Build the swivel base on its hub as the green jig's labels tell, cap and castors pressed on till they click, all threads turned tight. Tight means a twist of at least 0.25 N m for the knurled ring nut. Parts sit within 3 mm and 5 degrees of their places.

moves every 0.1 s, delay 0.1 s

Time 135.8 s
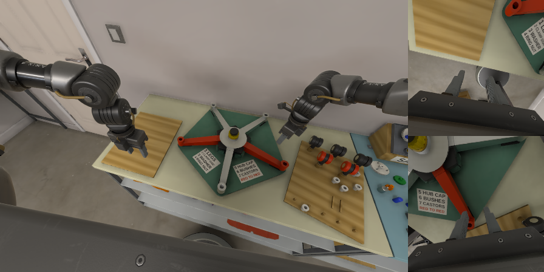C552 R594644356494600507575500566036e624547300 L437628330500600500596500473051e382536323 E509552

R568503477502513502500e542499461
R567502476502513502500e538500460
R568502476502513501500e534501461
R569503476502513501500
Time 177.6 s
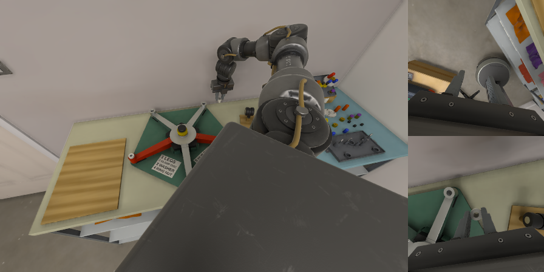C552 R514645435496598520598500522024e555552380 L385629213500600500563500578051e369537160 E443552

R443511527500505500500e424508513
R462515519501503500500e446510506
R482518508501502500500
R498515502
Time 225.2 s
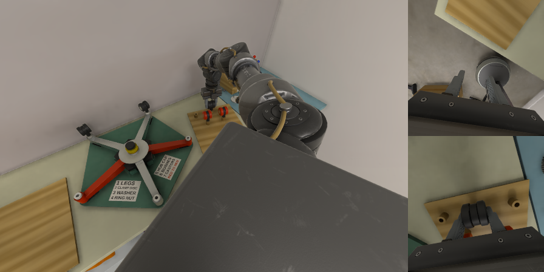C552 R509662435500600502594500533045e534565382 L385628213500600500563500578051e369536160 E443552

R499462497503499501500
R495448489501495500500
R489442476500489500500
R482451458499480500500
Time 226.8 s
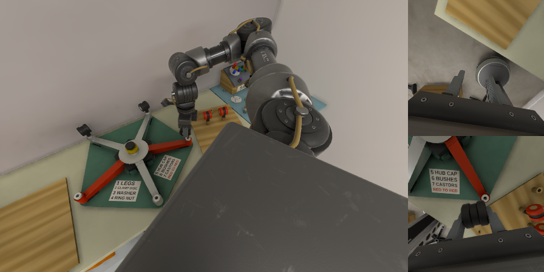C552 R476636358493600500493499600045e528548384 L385628213500600500563500578051e369536160 E443552

R469501426499464499500e415491488
R470501427499465500500e415494481
R470501427499465500500
R470501426500465500500
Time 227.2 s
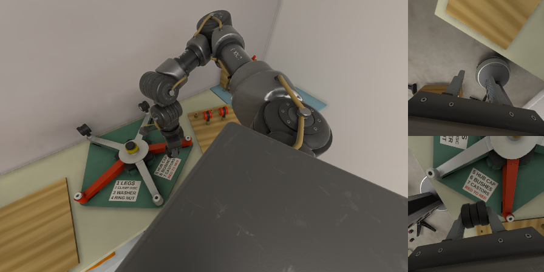C552 R465637330495600497449500586045e496545377 L385628213500600500563500578051e369536160 E443552

R470501428500465500500
R472505431500466500500e425507451
R474509437499469500500e435499448
R484516458499480500500e458502463
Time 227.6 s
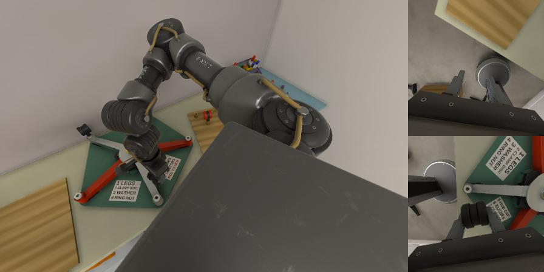C552 R454638304497600495416500555045e467547359 L385628213500600500563500578051e369536160 E443552

R492519480500491500500
R499515496
hold
R501502502499500501500
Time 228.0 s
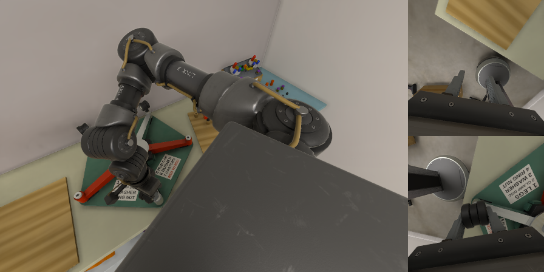C552 R451643296498600495410500544045e461549354 L385628213500600500563500578051e369536160 E443552

hold
R500500499500500500500
R500499500
hold
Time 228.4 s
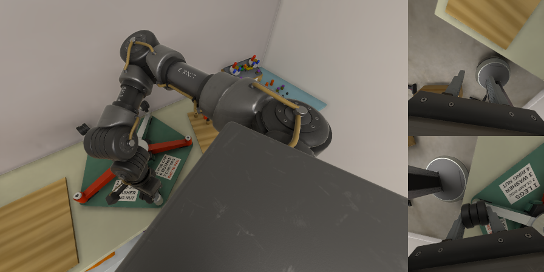C552 R451644296497600494410500544045e462549354 L385628213500600500563500578051e369536160 E443552

hold
hold
hold
R501507500
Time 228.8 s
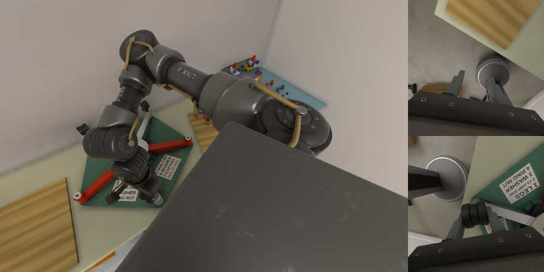C552 R451644296497600494410500544045e462549354 L385628213500600500563500578051e369536160 E443552

R501514500
R502517500
R500514500
R500512500
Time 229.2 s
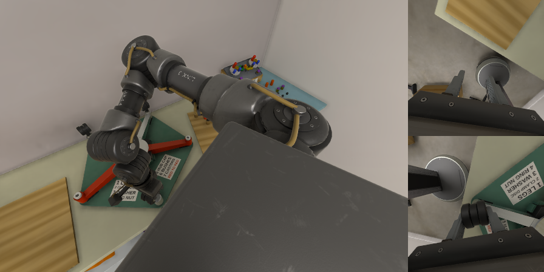C552 R451648296497600495410500544045e462554354 L385628213500600500563500578051e369536160 E443552

R500512500
R501512500
R501512500
hold
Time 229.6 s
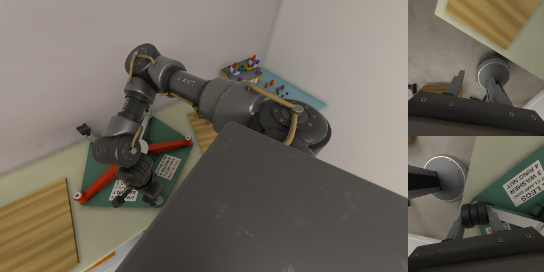C552 R451653296497600494410500544045e462558354 L385628213500600500563500578051e369536160 E443552

R500504501
hold
hold
R500508501
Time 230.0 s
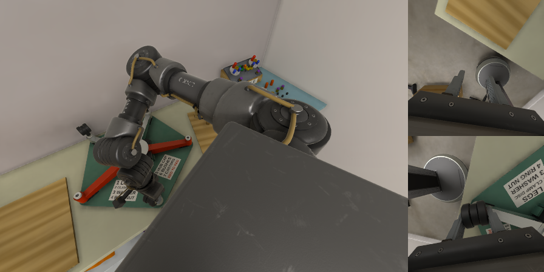C552 R451653296497600494410500544045e462558354 L385628213500600500563500578051e369536160 E443552

R500512501
R500515501
R500517501
hold
hold
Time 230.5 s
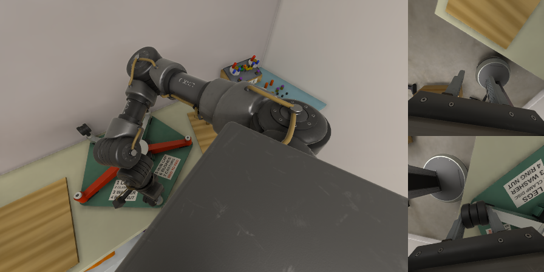C552 R450654296497600495410500544046e461559355 L384628213500600500563500578051e368536161 E443552

R501511501
R501505501
R500500501
R500496500
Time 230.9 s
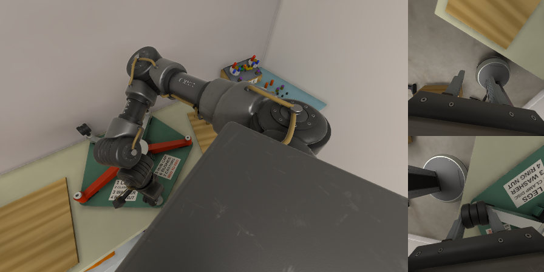C552 R451653296497600494410500544045e462559354 L385628213500600500563500578051e369536160 E443552

R500495500
hold
hold
hold
